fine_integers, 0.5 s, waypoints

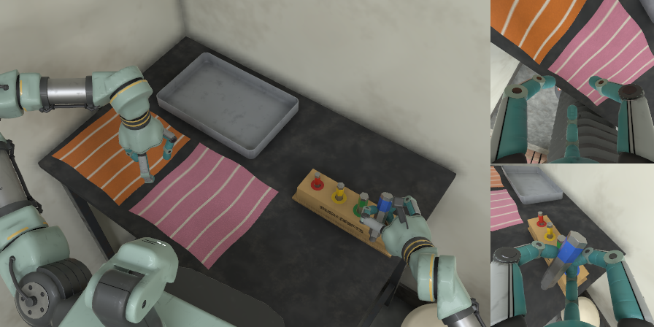R 532 -209 145, 70 55 -47, 49 -84 -25, 12, tips 0 -30 134, 5 2 131, -5 2 131. L 409 297 168, 0 0 -100, 87 -50 0, 60, tips 0 38 147, 33 -19 147, -33 -19 147. Base. Camera -111 -266 1153, 50 31 -81, 46 -89 -5
53201,-20851,14505,-23042,-4377,-12557,1195,0,-3040,13352,549,220,13085,-525,196,13112,40884,29697,16822,-27201,-15703,-45,5980,0,3780,14680,3284,-1895,14661,-3299,-1884,14671,0,0,0

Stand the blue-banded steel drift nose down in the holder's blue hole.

56834,-21895,13740,-19493,-5833,-18292,1212,0,-1622,12574,-1120,-638,11595,1191,-687,11585,40882,29695,16860,-27190,-15716,9,6032,0,3768,14681,3293,-1851,14696,-3290,-1925,14696,-17,-15,-3
